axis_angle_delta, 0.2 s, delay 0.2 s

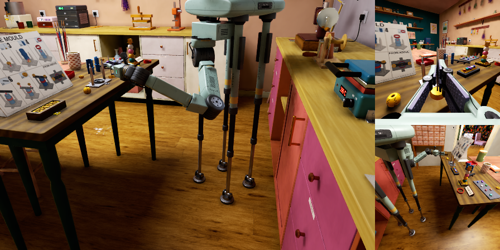R 701 -157 986, 12 -99 4, -99 -12 -1, 3. Base. Camera 1219 1103 1285, -56 -70 -43, -78 63 -1

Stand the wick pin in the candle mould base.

position: 1.2 -8.2 -1.0; rotation: 0.31 0.30 0.90 0.3; gripper: 0.0
base: 0.0 0.0 0.0
